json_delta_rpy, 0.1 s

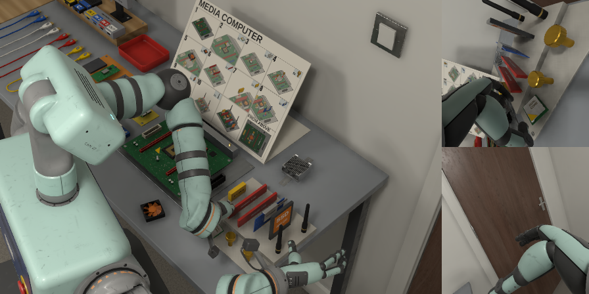R 440 -178 257, 72 60 -34, 67 -74 11, 81, tips 13 -10 103, 18 89 104, 3 90 105. L 373 122 45, -11 44 -89, -97 -24 0, 26, tips 13 -12 91, 13 -66 91, 5 -36 62. Base. Camera -85 -733 1306, 34 61 -72, 88 -48 1

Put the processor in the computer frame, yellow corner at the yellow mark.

{"left": {"grip": 0.35}}
